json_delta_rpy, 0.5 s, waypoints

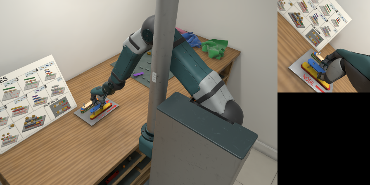R 40 592 70, 2 4 -100, -4 100 4, 15, tips 15 32 124, 24 61 125, 7 61 125. Base. Camera -534 -150 924, 59 49 -64, 66 -75 3

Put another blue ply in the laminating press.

{"arm": {"position": {"x": -0.2, "y": 0.4, "z": -2.8}, "grip": 0.00, "thumb": {"thumb_x": 2.1, "thumb_y": 19.6, "thumb_z": -6.3}, "index": {"index_x": -0.9, "index_y": -8.9, "index_z": -2.9}, "middle": {"middle_x": -0.7, "middle_y": -9.1, "middle_z": -4.0}}}
